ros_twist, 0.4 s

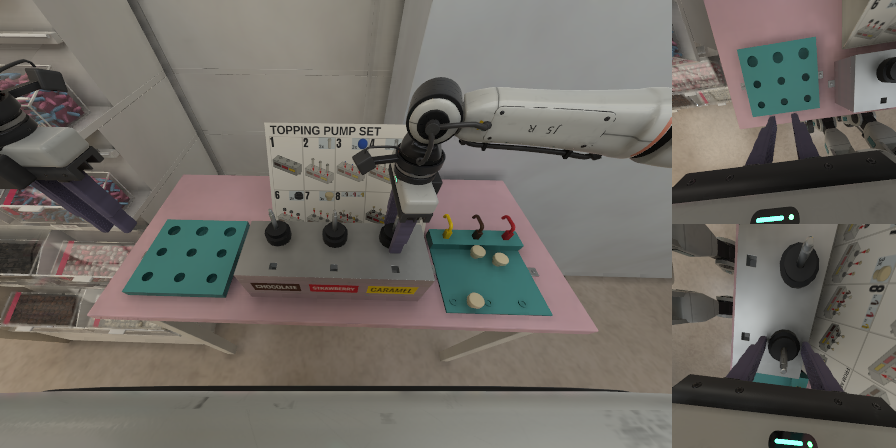R 425 -122 121, 0 0 -100, 100 0 0, 63. L 385 384 207, 0 0 -100, -3 -100 0, 28. Base. Head 0 52. Camera 145 0 514, 61 0 -79, 0 -100 0

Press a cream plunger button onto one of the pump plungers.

right_twist: {linear: {x: 0.000, y: 0.001, z: 0.037}, angular: {x: 0.00, y: 0.00, z: 0.00}}
right_gripper: {position: 0.063}
left_twist: {linear: {x: 0.000, y: 0.000, z: 0.000}, angular: {x: 0.00, y: 0.00, z: 0.00}}
left_gripper: {position: 0.028}
cmd_vel: {linear: {x: 0.000, y: 0.000}, angular: {z: 0.000}}
head: {pan: 0.00, tilt: 0.00}
